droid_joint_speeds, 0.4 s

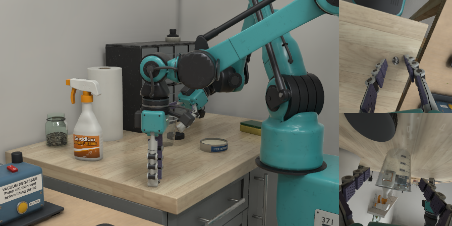R joints 126 34 152 54 106 -101, -30 -607 60, 80 -23 -56, 27 96 0, 116. L joints -69 47 121 0 89 5, 260 -426 20, 0 -1 -100, 90 44 0, 45. Torso joints 166. Camera 1080 199 377, -80 -57 -20, -58 81 0

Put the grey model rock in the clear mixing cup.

[0.00, 0.00, 0.00, 0.00, 0.00, 0.00, 0.46, 0.00, 0.00, 0.00, 0.00, 0.00, 0.00, 0.93, 0.000]
